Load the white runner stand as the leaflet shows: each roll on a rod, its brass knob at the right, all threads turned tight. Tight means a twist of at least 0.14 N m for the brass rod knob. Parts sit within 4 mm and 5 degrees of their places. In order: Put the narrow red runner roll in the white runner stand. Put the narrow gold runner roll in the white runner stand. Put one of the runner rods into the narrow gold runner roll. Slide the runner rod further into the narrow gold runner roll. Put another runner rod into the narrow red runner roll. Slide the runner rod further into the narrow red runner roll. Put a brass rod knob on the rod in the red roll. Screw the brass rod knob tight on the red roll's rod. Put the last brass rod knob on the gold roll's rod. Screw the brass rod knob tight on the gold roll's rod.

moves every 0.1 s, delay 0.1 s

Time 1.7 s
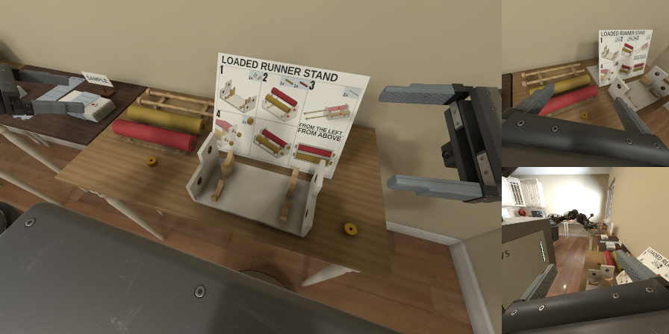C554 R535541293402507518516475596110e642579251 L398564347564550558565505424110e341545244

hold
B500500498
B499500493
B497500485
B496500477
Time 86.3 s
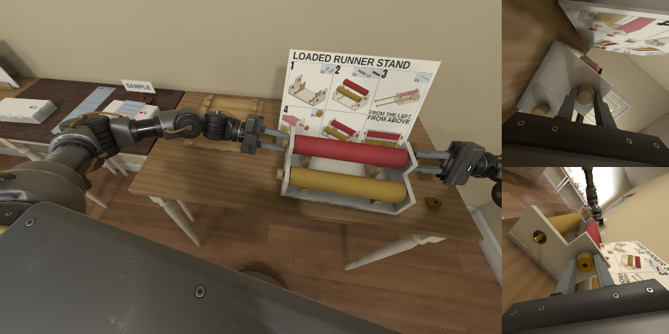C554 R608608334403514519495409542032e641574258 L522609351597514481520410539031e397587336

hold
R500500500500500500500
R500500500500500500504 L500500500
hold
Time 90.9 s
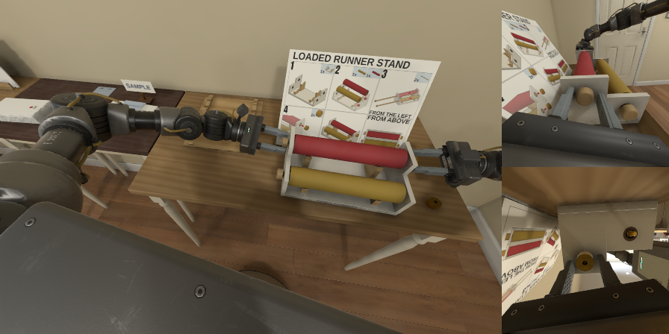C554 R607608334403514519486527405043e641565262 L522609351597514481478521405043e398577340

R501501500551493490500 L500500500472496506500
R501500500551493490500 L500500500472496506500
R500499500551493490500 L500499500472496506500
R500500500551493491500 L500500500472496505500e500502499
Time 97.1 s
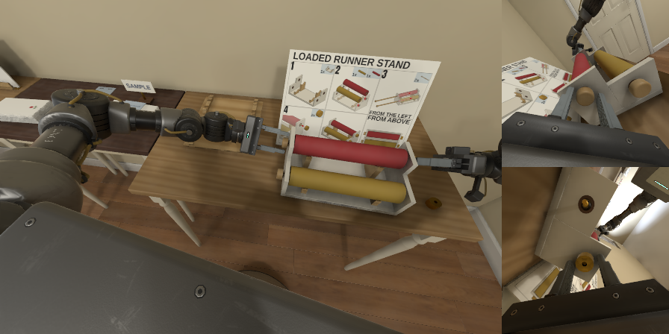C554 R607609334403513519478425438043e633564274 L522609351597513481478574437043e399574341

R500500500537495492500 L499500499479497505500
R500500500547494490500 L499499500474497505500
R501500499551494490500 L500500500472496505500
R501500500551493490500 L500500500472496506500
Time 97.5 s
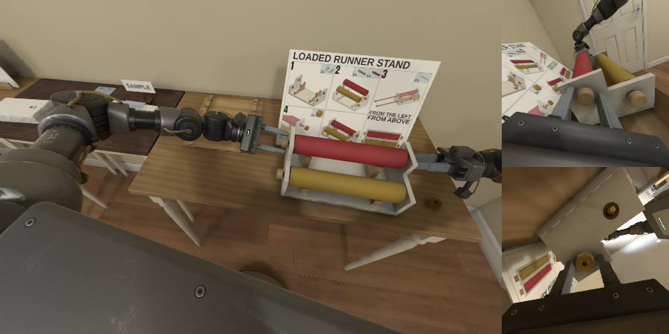C554 R607609335403514519478468408043e637565268 L522609351597514481477552418043e398575341

R501500500550493490500 L500500500472496506500
R500499500551493490500 L500499500472496505500
R500499500551494490500 L500500500472496505500e499502499
R500500500551494490500 L500500500472496505500
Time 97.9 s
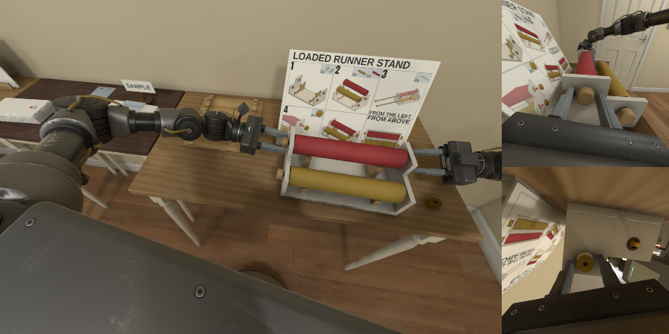C554 R607609334403514518489545411043e641565261 L522609351597514481480511403043e397578340

R501500500551493490500 L500500500472496506500
R500500500551493490500 L500500500472496506500
R500500500551493490500 L500500500472496505500
R500500499551493490500 L500500499472496505500
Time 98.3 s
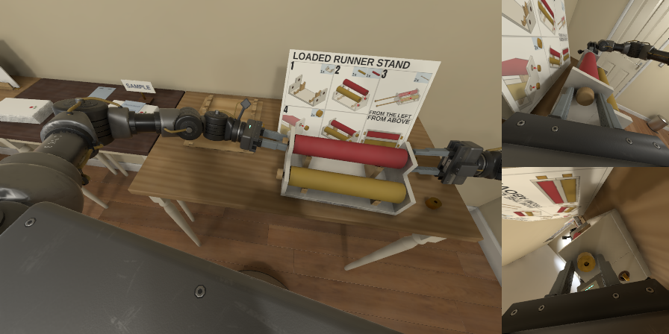C554 R607608335403514519505591459043e643566258 L522609351597514481485473405043e397579339

R500500499551493490500 L500499500472496506500
R500500500551493491500 L500500500472496506500
R500500500551493491500 L499501500472496505500
R500500500551493490500 L500500500472496505500
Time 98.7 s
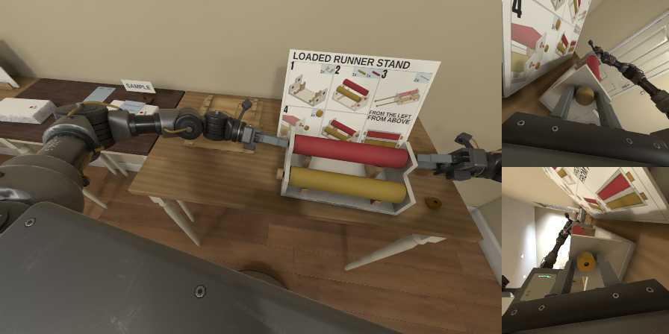C554 R607608335403514519521588544043e643567256 L522609351597514481496431427043e397582338

R500500500551493490500 L500500500472496506500
R499500500551493490500 L500499500472496506500e500500500
R499500500550493491500 L500499500472496505500
R500500500551493491500 L500500500472496505500
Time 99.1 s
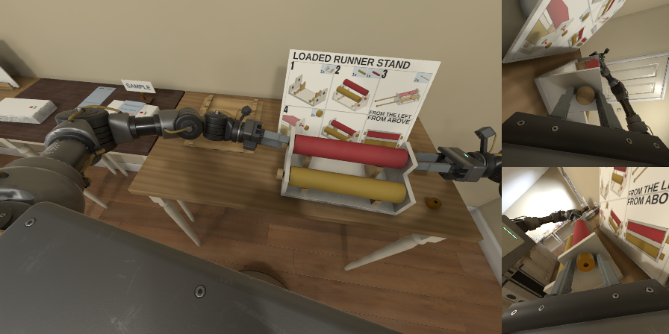C554 R607609335403514519522528593043e642570257 L522609351597514481506408462043e397583338

R500500500551493490500e495510504 L500500500472496506500
R500500500551493490500 L500500500472496506500
R500499500551493490500 L500500499472496505500
R499500499549493491500 L500500500473496505500
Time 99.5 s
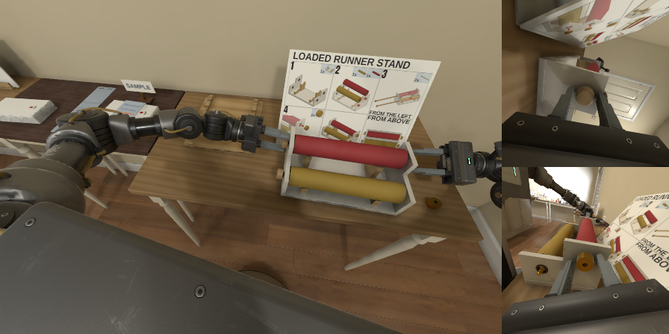C554 R607608335403514519511452587043e640574259 L522609351597514481515401505043e397585337

R499499500539494493500 L499500500479497504500
R500500500526496495482 L499499501485498503482
R499500500513498497500 L500500500
L500500499498500500500
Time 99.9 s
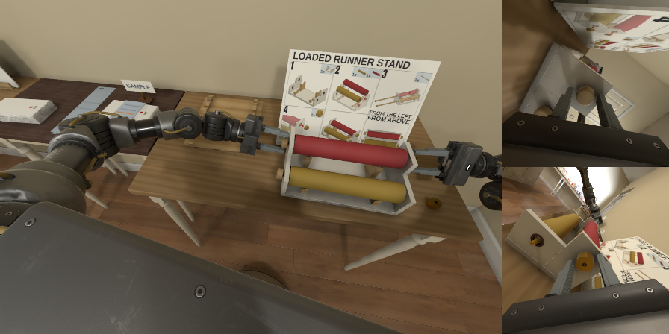C554 R607609334403514519497411546043e637580261 L522609351597514481520409537038e397587336

hold
hold
L500500500500500500493
R500499500500500500492 L500500500500500500504
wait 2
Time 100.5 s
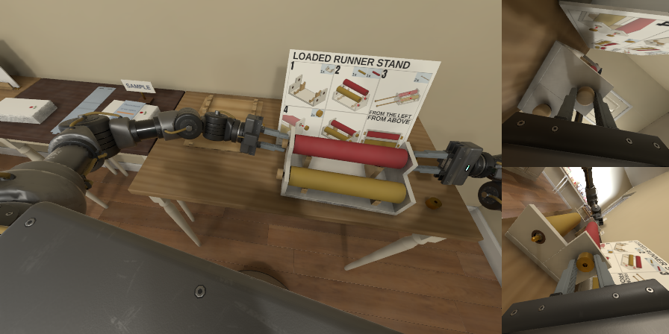C554 R607609335403514519496410542032e637580262 L522609351597513481520410539031e397587336

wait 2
R500499499488501503500e504494497 L500499500507501500500
R500499499475503505500 L500499500514503498500
R500499499463505507500 L500500499521504497500
R500500500457506508500 L500500499524504497500
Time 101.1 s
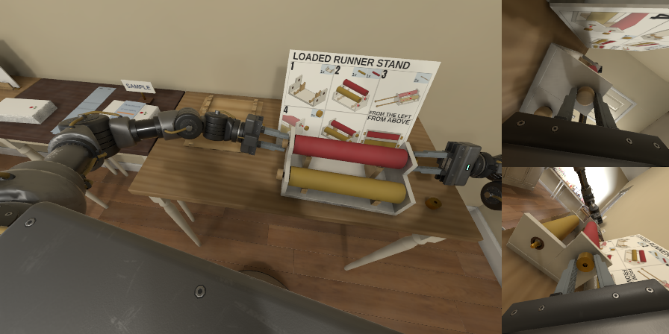C554 R607609334403513519500419558032e638578261 L522609351597513481518406529031e397587336

R500499501464505507500 L500500499520503498500
R500500500476504504500 L500500500514502499500
R499499500482503503504 L500501500510502499500
R499499500483503504500 L500501500509502499500
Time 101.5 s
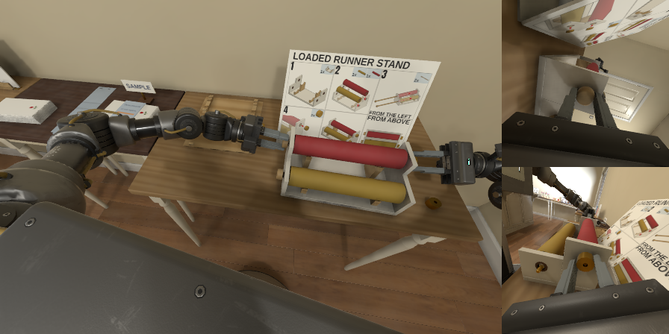C554 R607609334403514519511458590031e640574259 L522609351597514481514401501031e397586336

R500500500483503504500 L501501499509502499500
R500500500481503504500 L501500499511501499500
R500499500469504506500 L501500499518502498500e500492504
R499499500459506508500 L500500500523503497500
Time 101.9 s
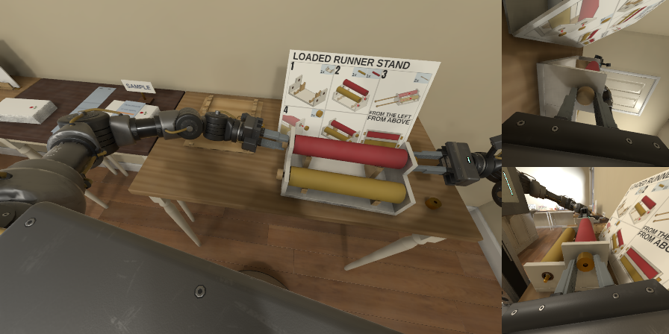C554 R607609334403513519517485597031e641573258 L522609351597513481511402486031e397585337

R499500501465506506500 L500500500519503497500
R500500501476504504500 L500500500513502498500
R500499500482504503500 L500499500510502499500
R500500500483504503500 L501499499510502499500
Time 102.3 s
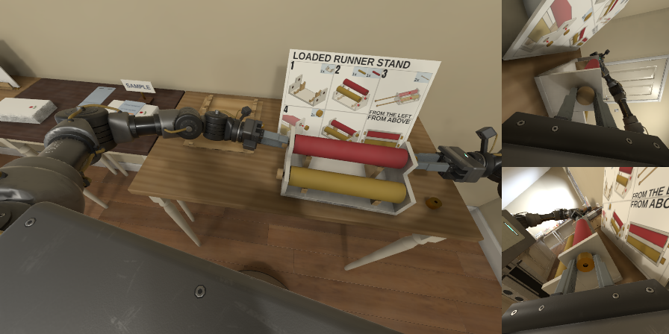C554 R607608334402513518521535591031e642570257 L522609351597514481505409460031e397583338

R501500500484503503500 L501500499510501498500
R500500500483503502500 L500500499509501498500
R500500500483503502500 L500500500509501498500
R500500500483504502500 L500499500509502498500
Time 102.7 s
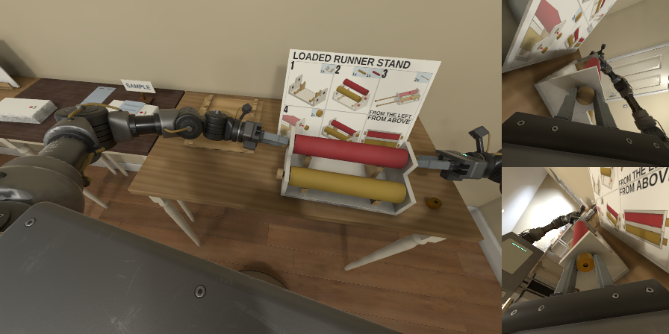C554 R607608334402513518522558578031e643569256 L522609351597514481502415447031e397582338

R500500500483504502500 L500499499509502498500
R500500500483503502500 L500499499510501498500
R500500500483503502500 L500499499510501498500
R500500500480503503500 L500499500511502498500
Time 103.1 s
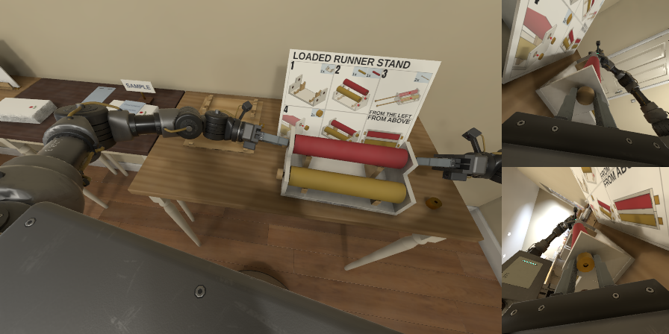C554 R607608334403513519521577560031e643568256 L522609351597515481499424435031e397581338

R500500500469505505500 L500499500517503496500
R500501500456506507500 L500500499524504495500
R499500500450507508500 L500499499527504494500
R499500500449507508500 L500499500527505494500
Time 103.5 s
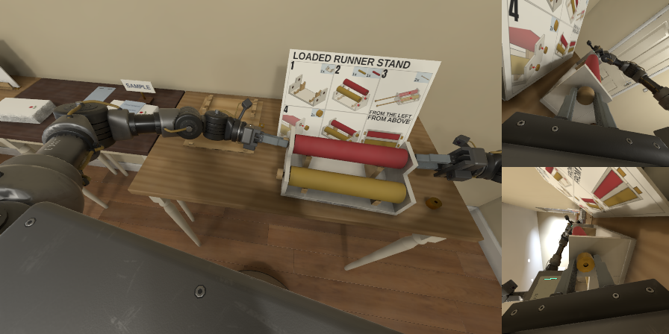C554 R607608334403512519517595527031e643567256 L522609351597515481494439421031e397580339

R499499500449507509500 L500499499528505494500e503492504
R499500500449507510500 L500500499528505494500
R499500500450507510500 L500500499528505495500
R500499500449506510500 L500500500528505495500
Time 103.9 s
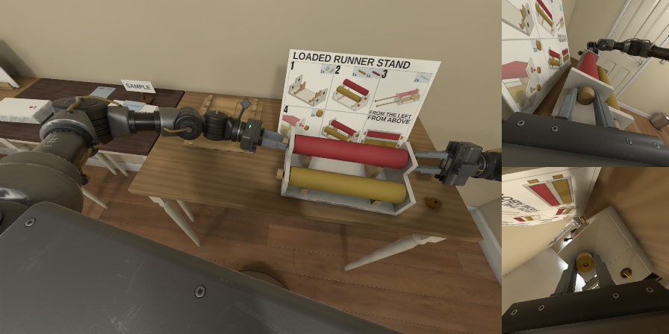C554 R607608334403513519500583444031e643566258 L522609351597514481484482403031e397578340

R499499500450506510500 L500500499528505494500
R499500500506499499500 L499499500497499500500
hold
R500500499513498497504
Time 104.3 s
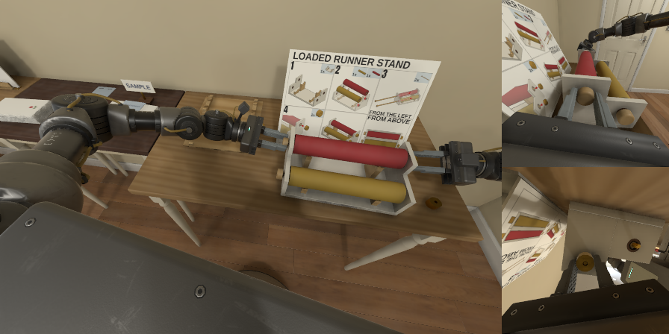C554 R607609334403513519490550414030e642566260 L522609351597514481480507402031e398577340

R500500499 L500500501
hold
hold
R499499499496500500500 L499500500504500499500
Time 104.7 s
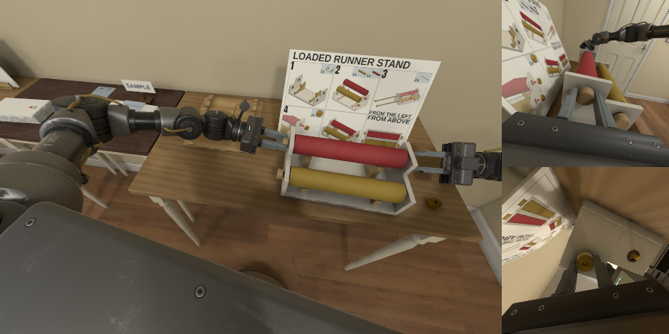C554 R607609334403513520492559420030e642566259 L522609351597515481481501402031e398577340

R498499499491500501500 L499501501509501498500
R498499500489500501500 L499501501511501498500
R499499500489501501500 L499500500511502498500
R499499501492500501500
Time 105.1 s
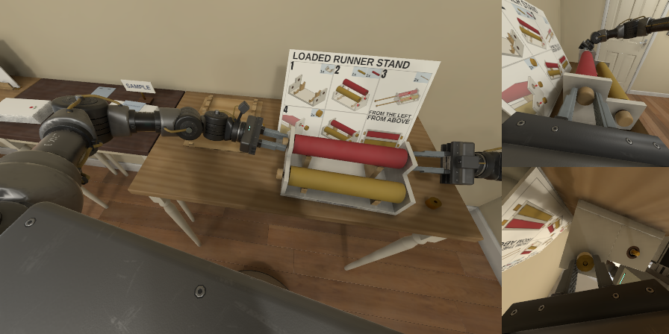C554 R607608334403514519491551415030e642566260 L522609352597514482480511403031e397577340

L499500500503501499500
R499500500
R499500500499500500500
hold
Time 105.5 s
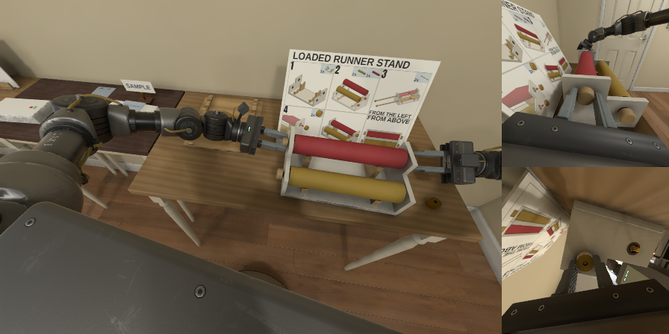C554 R607608334403514519490546412030e641565261 L522609351597514481479517404031e397577340

R499500500499500500518 L499500500501500500514
hold
hold
R499499500
hold
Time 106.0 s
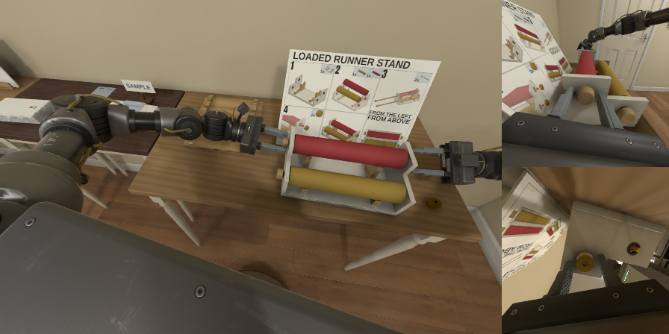C554 R607609334403514518490545411048e641565261 L522609351597514481479517404045e398577340

hold
hold
R507497498505500498500 L493497501497499501500
R515495497510499496500 L486494502491499503500
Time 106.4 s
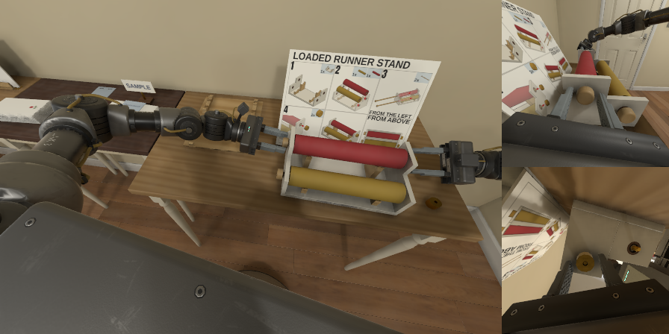C554 R607608334403514518490546412048e641565261 L522609351597514481479517404045e397577340

R520494494517499492500 L480494501482498505500
R522496491524499488500 L479496498474496507500
R518502488529501484500 L485502491466494508500e485500492
R512507487531503480500 L492508485460493508500e489506492
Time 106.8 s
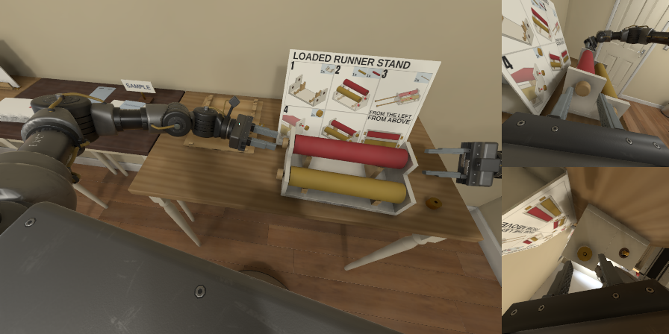C554 R616606331405522523499571429048e644561256 L513607351597517481484485403045e391575337

R509509486532504478500 L495511483457493508500e493511492
R508509486531503477500 L496511483456493507500e493513491
R508510486530501475500 L495513483455493508500e493513491
R508510486529500473500 L495512483455493508500e493513491
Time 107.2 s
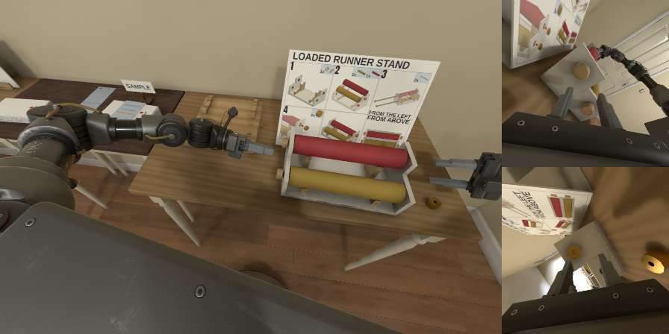C554 R619610326415535539521591463048e651556238 L511611345597516481496434425045e387579334

R509509485528499471500 L495512483456493508500e493512491
R509509485526498470500 L496511483457493507500e494511491
R509509485524496469500 L496511484459494507500e495511491
R510509485522496468500 L496510486463495507500
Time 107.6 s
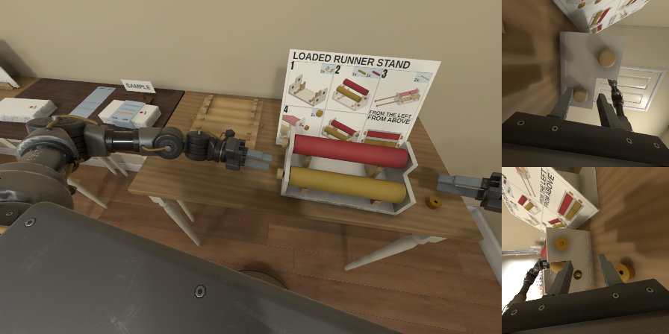C554 R623615319435550557563577506048e653551222 L509617337597514481513401490045e384584330

R510510485520495467500 L497508490472496505500
R510509485518494467500 L498504494483498503500
R510508486516494467500 L499502496492499501500
R508507487513494469500 L500501499
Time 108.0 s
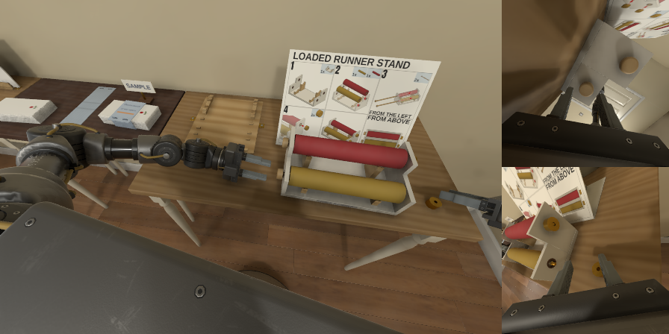C554 R627619313457558569590533529048e653551208 L508620333597514481519406527045e383587327

R506505490509495477500 L500500500500500500500
R504503494505497486500
R502502497502499493500
R500501499501500498500
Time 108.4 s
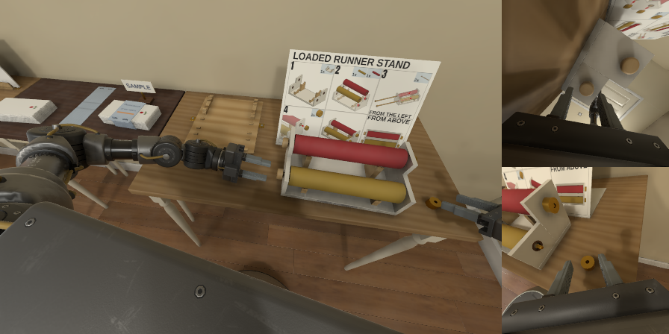C554 R630621309471560574593501536048e652553200 L508620333597514481519406528045e383588327

hold
L500500500
R500500501 L501500500
R499505504 L507500498
R497510507 L514500497
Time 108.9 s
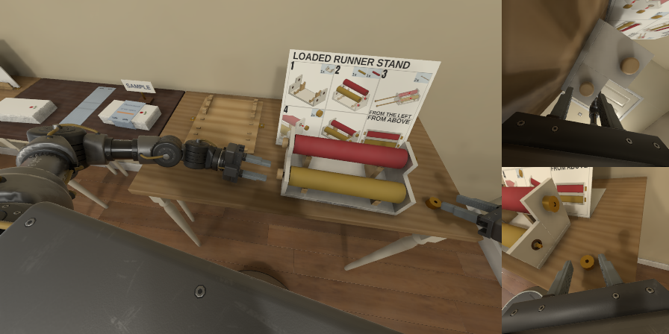C554 R630621309471560574593500536048e652553200 L508620333597514481519406527045e383588327

R497514508500499500500 L517500497
R497515508 L517500497
R497513508 L512500497500500501500
R497511506 L507500498
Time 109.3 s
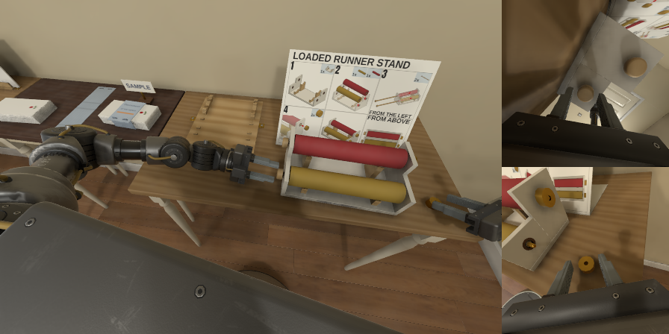C554 R628626312470560574593500537048e653553206 L515620331597514481519406528045e388590329

R498508504
R499505502500500500460 L501500500500500500480
R500502501500500500460
R500500500500500500460
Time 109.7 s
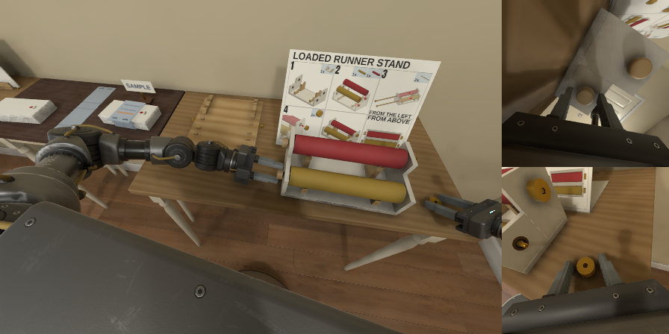C554 R628630315470560574593500537045e653554210 L517620331597514481519406528045e389591330

R500500500500501500469
L500499500
R500500500500500500500 L501499500
L502500499
